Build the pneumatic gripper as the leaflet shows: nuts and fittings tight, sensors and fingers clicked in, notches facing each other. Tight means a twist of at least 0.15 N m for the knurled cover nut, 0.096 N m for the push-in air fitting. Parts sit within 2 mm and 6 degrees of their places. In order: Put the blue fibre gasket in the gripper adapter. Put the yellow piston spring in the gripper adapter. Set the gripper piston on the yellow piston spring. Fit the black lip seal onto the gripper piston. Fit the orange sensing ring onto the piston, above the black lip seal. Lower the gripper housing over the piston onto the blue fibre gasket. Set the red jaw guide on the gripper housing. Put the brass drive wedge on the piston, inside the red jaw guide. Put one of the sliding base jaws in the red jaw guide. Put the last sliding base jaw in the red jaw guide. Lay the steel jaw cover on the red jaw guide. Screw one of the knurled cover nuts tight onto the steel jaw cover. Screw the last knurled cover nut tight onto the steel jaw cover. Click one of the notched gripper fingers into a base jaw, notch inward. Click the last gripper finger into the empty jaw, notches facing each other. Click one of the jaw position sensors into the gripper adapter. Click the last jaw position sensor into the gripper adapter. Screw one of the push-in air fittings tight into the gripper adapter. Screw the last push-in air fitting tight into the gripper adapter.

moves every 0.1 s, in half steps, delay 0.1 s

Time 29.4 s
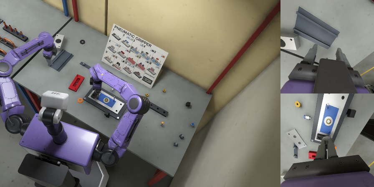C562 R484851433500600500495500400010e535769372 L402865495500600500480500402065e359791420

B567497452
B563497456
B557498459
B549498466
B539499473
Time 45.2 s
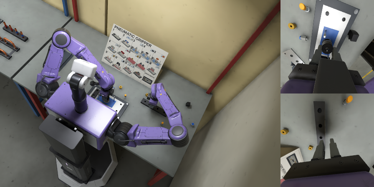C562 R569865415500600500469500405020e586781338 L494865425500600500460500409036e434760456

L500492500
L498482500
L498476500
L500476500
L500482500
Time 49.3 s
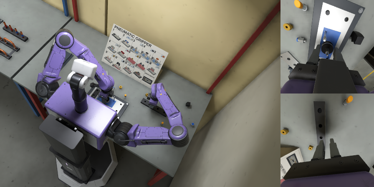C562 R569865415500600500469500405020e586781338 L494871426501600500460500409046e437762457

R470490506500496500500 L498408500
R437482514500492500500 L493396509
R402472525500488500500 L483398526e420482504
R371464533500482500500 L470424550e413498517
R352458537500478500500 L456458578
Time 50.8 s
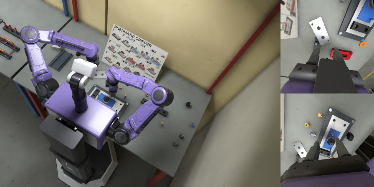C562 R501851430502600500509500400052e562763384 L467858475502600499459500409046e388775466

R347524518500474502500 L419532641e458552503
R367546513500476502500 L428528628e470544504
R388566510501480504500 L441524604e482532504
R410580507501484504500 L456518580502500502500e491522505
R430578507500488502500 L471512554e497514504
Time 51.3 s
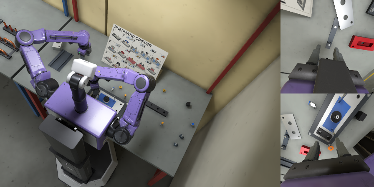C562 R473857433502600500526500403052e541766401 L453864500501600499459500409046e379785467

R450566504500490502500
R466546504
hold
R492512501
hold
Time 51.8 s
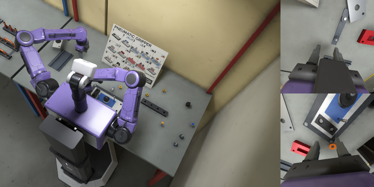C562 R463868434501600500532499405052e531772408 L449865507501600500459500409046e379787467

L500500500
hold
hold
B497500505
B488500518
L498498498 B478499533
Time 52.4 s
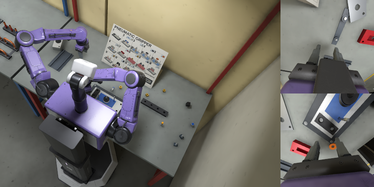C562 R462869434500600500532500405052e531773408 L448865507500600500460500408046e378787467

R493498495 B474499540
B480499530
hold
R509502507 L509504507
hold
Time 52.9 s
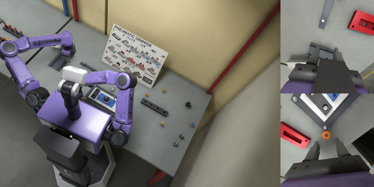C562 R449868424501600501542500409052e521773407 L428864495501600501469501405046e364787450

hold
hold
hold
hold
hold
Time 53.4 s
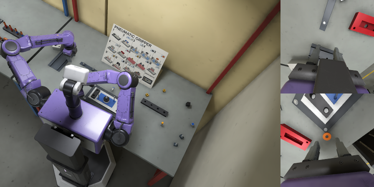C562 R451869425500600500541500409052e522773407 L430865497501600500469500405046e365787450

hold
hold
hold
hold
hold
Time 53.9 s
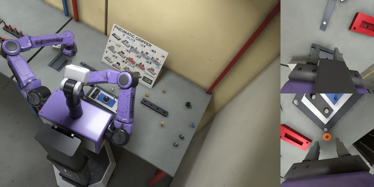C562 R451869425500600500541500409052e522773407 L430865497501600500469500405046e365787450

R500520500 L490500515500486500528
R500542500 L476500533500470500500
R498562500 L459500560500438500500
R498570502 L444502580500412500500
R500562500 L437502593500388500500e517494510
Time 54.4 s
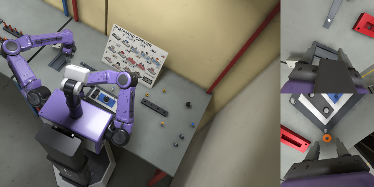C562 R451873425500600500541500409052e521775408 L428865501501600500481500402074e365786450

R500548500 L432502595500374502500
R500528498 L433500593500368502500
L433500593500364502500
L434500595502366500500e543496525
R500502500500500502475 L434500595502370500500e546506528
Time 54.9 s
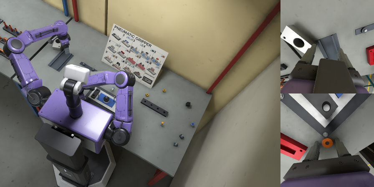C562 R451882425500600500541500409052e518779411 L416866518500600499557499418074e370784453

L437500591502384500500e546514530
R500500500 L442500582500402500500e546520530
R500500500500500500500 L452500567500430502500
R502498500 L464500551500454502500
R500486500500500500493 L478500533502476502500
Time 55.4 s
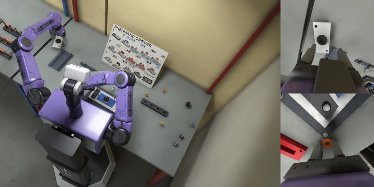C562 R451882425500600500541500409033e518779411 L404866535500600499597499478074e379786459

R500472500500500500504 L490500517502488500500
R500450500
R502436500
R502434498
R500442498
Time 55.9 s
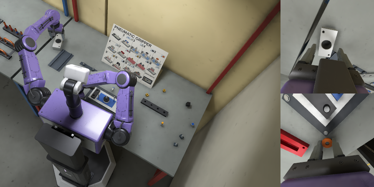C562 R451877426500600500541500409033e520777409 L401866539500600500599500488074e381788460

R500460500
hold
R500490500
hold
hold
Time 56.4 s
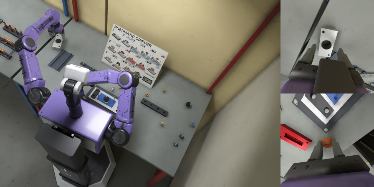C562 R451869425500600500541500409033e522773407 L401866539500600500599500488074e381788460

hold
R514486500500506500500 L496520499
R530470500500514500500 L494540499
R559444501500528500500e556460465 L494560499
R585424499500542500500 L498566500
R611416498500558500500 L500560498
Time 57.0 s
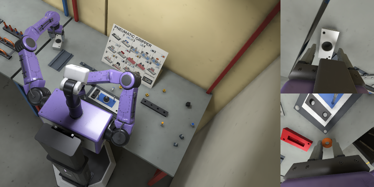C562 R455865426500600500536500407033e526771405 L400871539500600500599500489074e382790461

R631420497500570500500 L502546498
R641440496498574498500
R641460496498570498500 L500514500
R629480498498560498500
R613498498498550498500 L500502500500500502460
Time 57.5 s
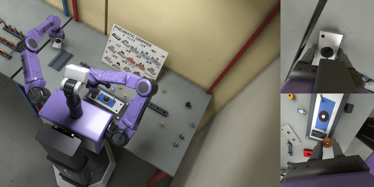C562 R478852426499600501495500400033e547763391 L400879539500600500599500488074e382794462

R585524499498538498500 L500500500500500502460
R558544499500528498500 L500500500500502500460
R532554500 L500500500500500500490
R516550500 L500498500500500500490
R506534499 L500486500500500500490
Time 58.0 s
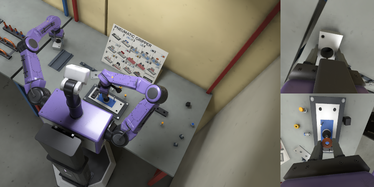C562 R494856425500600500470500405033e557764385 L400879539500600500599500488055e383794463

L500470500
L500448500
R500502498 L500430498
L500424498
L502432498e491478489
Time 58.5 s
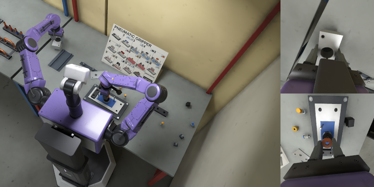C562 R494860426500600500469500405033e557765386 L400874539500600500599500488056e382791462

Re496496499 L502454500
hold
L500486500
L500492498
R502500498
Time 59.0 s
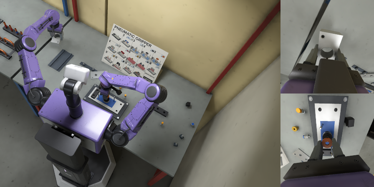C562 R494860426500600500469500405033e556765386 L400866539500600500599500488056e381788460

hold
hold
hold
hold
R502500498 L502494498
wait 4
R501504496
R501508496
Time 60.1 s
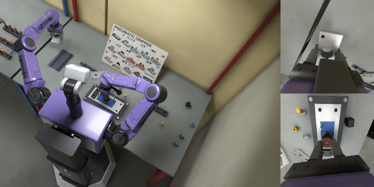C562 R494861426500600500469500405033e556765386 L400866539500600500599500488056e381788460

R501512496
R500514498
R500514498
R500514498
R500514498
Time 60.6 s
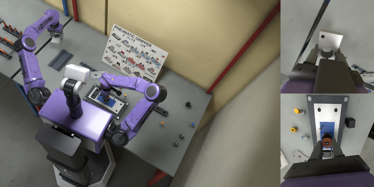C562 R494863425500600500469500405033e556765387 L400866539500600500599500488056e381788460

R500514498
R500516498
R502516498
R502516498
R502514498
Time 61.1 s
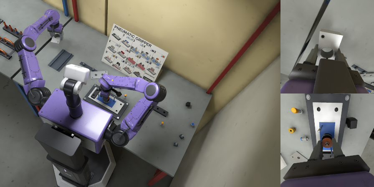C562 R494866425500600500469500405033e556766388 L400866539500600500599500488056e381788460

R500514498
R500514498
R500514498
R500514498
hold
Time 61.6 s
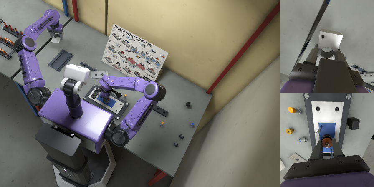C562 R494869425500600500469500405033e555767390 L400866539500600500599500488056e381788460

R500506500500500502500
hold
hold
hold
R502500498500500500511 L514492482500506500500
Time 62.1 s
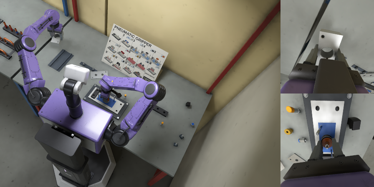C562 R494870425499600500469500405033e555768390 L400866539500600500599500488056e381788460

L530490464500512500500
L556482432500524500500
R502496498 L577476406500534500500
R502478498 L596472383500546500500e462450458
R500456498 L604470370500554500500e466454458
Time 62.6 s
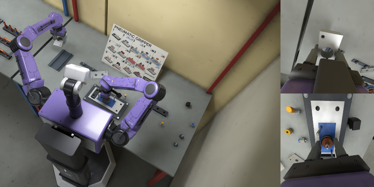C562 R494870425500600500469500405044e555768390 L408864529500600500597500476056e378783457

R500426498 L610470365500562500500e473462463
R502404500500496500494 L611470363498568500500e482466468
R516398502500490500500 L611470361498572500500
R535410506500482500500 L611468361498576500500
R562440512500476500500 L611470361500578500500e513472488
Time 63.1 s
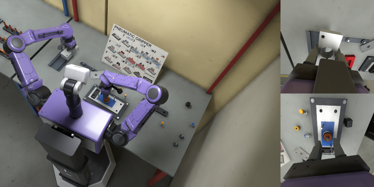C562 R495855425500600500471500404038e558764384 L429859504500600500579500439056e373776450

R589470519500468500500 L611470363500580500500e521474493
R620496527500458500500 L613470362500580500500e532474498
R641514532500448500500 L611470363498580500500e545472502
R656530535500442498500 L611470361498580500500e557472505
R660542536500438498500 L611472361498580500500e567472507
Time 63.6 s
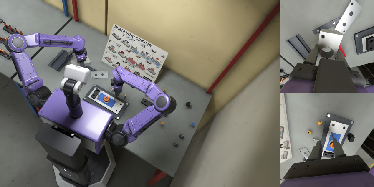C562 R515851430499600500496500400038e567766373 L450854479499600501539501408056e377770448

R660554534500436498500 L611472361498578500500e578472508
R660558534502436498500 L611474361498576500500e588472507
R657562532502438498500 L611474361498574500500e597474504
R651560531502444498500 L611480361498570498500e607478500
R637554529502454498500 L611490363498566498500e615484499
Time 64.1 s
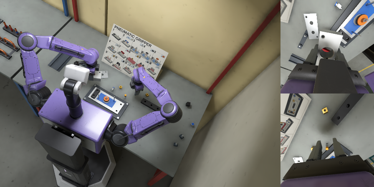C562 R544860437499600500536500407038e577774366 L471850453499600500490500401056e392764449

R616546525502464498500 L606502367498560498500e621492499
R589536521502474498500 L596512381498550498500e616500495
R564528514500484498500 L582518397498540498500e604504493
R539516509 L562516419500528498500e583506489
R521508503500496498500 L545512440500518498500
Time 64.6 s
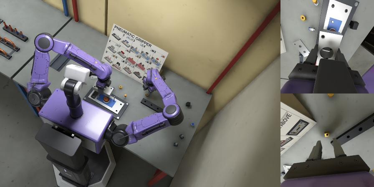C562 R563868441499600500555500416038e581780366 L490851431499600500456500410056e413762449

L528506464
hold
hold
hold
hold
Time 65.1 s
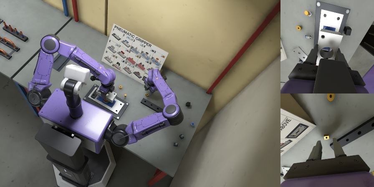C562 R565869442500600500556500417038e581781366 L494853425500600500451500413056e421763448

L500496498
hold
R498498500
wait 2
R498500500 L500498500
R498500500 L500502500500502500500
L500506502
L498510502
L498510500
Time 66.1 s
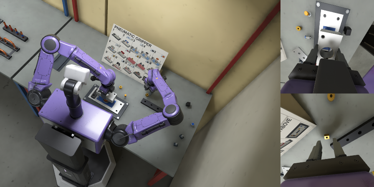C562 R565869442500600500555500417038e581781366 L494853425500600500450500413056e422763448

L498510500
L500508500
hold
hold
hold
